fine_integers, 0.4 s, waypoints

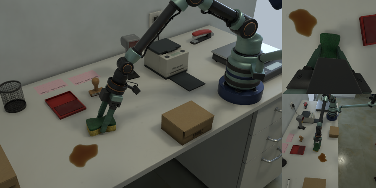R 503 299 20, 36 22 -91, 51 -86 0, 48. Camera 221 1130 721, 14 -82 -55, -99 -15 -1
50324,29854,2047,-28531,-7911,-6345,4834

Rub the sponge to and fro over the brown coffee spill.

54205,32610,1480,-28545,-7915,-6312,4643
